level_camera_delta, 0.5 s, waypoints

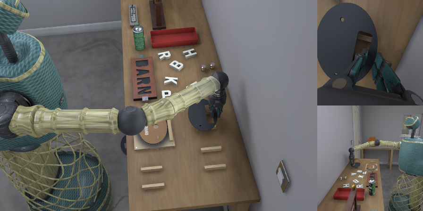R 227 1403 1122, 0 100 0, 100 0 4, 22. Camera 1470, -3 77 64, 100 4 0

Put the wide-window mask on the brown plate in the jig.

R413467488500566501489
